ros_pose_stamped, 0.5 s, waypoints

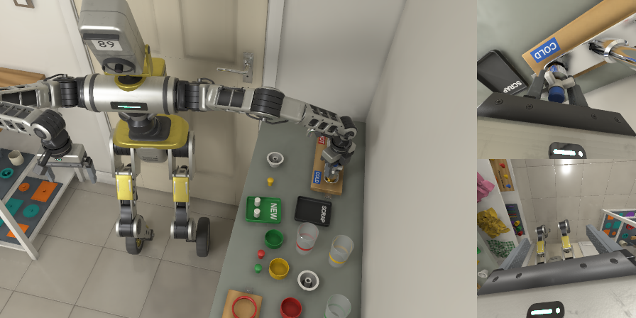R 389 -110 258, 0 0 -100, 0 -100 0, 110. L 169 694 70, 0 0 -100, -59 81 0, 41. Camera 1116 371 1190, -66 -1 -75, -3 100 2
right_pose: {position: {x: 0.3885, y: -0.1100, z: 0.2583}, orientation: {x: 1.000, y: -0.001, z: -0.001, w: 0.001}}
right_gripper: {position: 0.1100}
left_pose: {position: {x: 0.1687, y: 0.6935, z: 0.0704}, orientation: {x: 0.312, y: -0.950, z: 0.000, w: 0.000}}
left_gripper: {position: 0.0407}

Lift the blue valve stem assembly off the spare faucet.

right_pose: {position: {x: 0.3884, y: -0.1107, z: 0.2581}, orientation: {x: 1.000, y: -0.001, z: -0.001, w: 0.000}}
left_pose: {position: {x: 0.1694, y: 0.6942, z: 0.0755}, orientation: {x: 0.749, y: -0.663, z: 0.000, w: 0.000}}
left_gripper: {position: 0.0307}
